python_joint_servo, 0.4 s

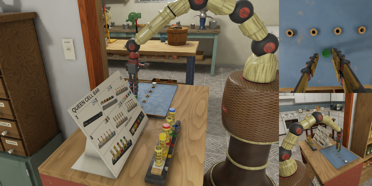R joints 10 40 22 67 0 50 11, 733 -123 61, 0 0 -100, 35 94 0, 40. Torso joints 263. Base. Camera 749 1093 595, -3 -91 -42, -100 5 -4
arm.servo_j([0.175, 0.699, 0.383, 1.176, 0.004, 0.876, 0.184])
arm.gripper.move(0.040)
torso.move(0.263)
base.move(0.000, 0.000, 0.000)

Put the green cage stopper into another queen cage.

arm.servo_j([0.172, 0.700, 0.384, 1.177, 0.004, 0.874, 0.187])
